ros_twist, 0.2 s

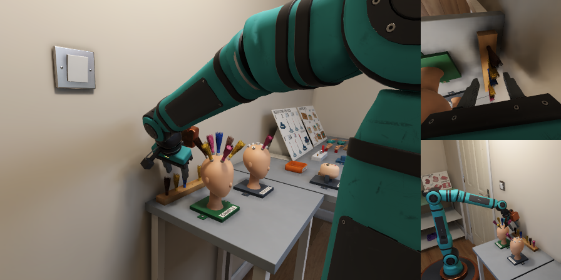R 656 38 95, 50 -29 -81, 69 70 17, 53. Camera -81 214 368, 91 -35 -21, -35 -94 5

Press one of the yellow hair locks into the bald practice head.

twist: {linear: {x: 0.034, y: -0.021, z: -0.055}, angular: {x: 0.00, y: 0.01, z: -0.05}}
gripper: {position: 0.053}
